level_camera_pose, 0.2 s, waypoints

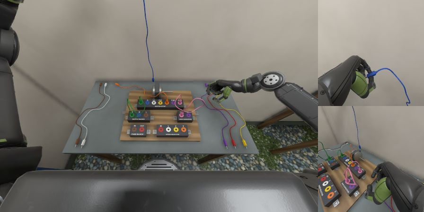R 259 433 340, -54 81 -25, -42 0 91, 12, tips 17 28 107, 17 66 108, 7 43 74, -10 40 66, -21 39 59. L -141 43 525, 15 87 47, 32 40 -86, 0, tips 18 -36 105, 19 -57 107, 6 -45 63, -10 -43 56, -22 -42 51. Base. Head 0 56. Camera 584, 0 83 56, 100 0 0
R565608335446581475458500591012t500500500i500500500m500500500r500500500l500500500 L465511381515587547532540414000t500500500i500500500m500500500r500500500l500500500 B500500500 E500500

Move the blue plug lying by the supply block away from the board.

R565608335446581475458500591011i500499500m500500499 L462505381516587547536539415000t505477485i505522484m500501501 E500499
